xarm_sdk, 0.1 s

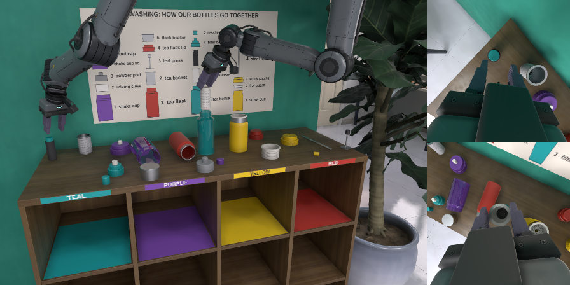R 438 45 1181, 45 33 -83, 59 -81 0, 44. L 531 609 1029, 32 23 -92, 58 -82 -1, 43. Base. Camera -744 362 1354, 91 -27 -32, -29 -96 0
right.set_servo_cartesian([438.4, 44.6, 1180.9, 179.8, -34.0, 36.1])
right.set_gripper_position(394)
left.set_servo_cartesian([530.9, 608.7, 1029.3, -179.3, -23.2, 34.9])
left.set_gripper_position(387)
base.move(0.0, 0.0, 0.0)

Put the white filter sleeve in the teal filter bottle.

right.set_servo_cartesian([438.3, 44.3, 1180.8, 179.8, -33.9, 36.1])
right.set_gripper_position(304)
left.set_servo_cartesian([538.2, 631.3, 1029.2, -179.9, -24.6, 37.5])
base.move(-0.1, 0.0, 0.0)
